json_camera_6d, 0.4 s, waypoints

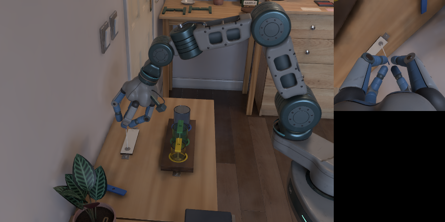R -127 28 1095, -44 74 50, -89 -43 -15, 19, tips 0 -19 158, 18 0 157, 0 19 157, -19 0 157. Base. Camera 714, 0 -86 -52
{"arm": {"position": [-0.127, 0.028, 1.095], "rotation": [-0.104, 0.515, -0.851, -0.893, -0.425, -0.148], "gripper": 0.019, "thumb": [0.000, -0.019, 0.158], "index": [0.018, 0.000, 0.157], "middle": [0.000, 0.019, 0.157], "ring": [-0.019, 0.000, 0.157]}, "base": [0.000, 0.000, 0.000]}

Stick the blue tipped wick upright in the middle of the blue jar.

{"arm": {"position": [-0.127, 0.031, 1.097], "rotation": [-0.104, 0.515, -0.851, -0.893, -0.425, -0.148], "gripper": 0.019, "thumb": [0.000, -0.019, 0.158], "index": [0.019, 0.000, 0.158], "middle": [0.000, 0.019, 0.157], "ring": [-0.019, 0.000, 0.157]}, "base": [0.000, 0.000, 0.000]}
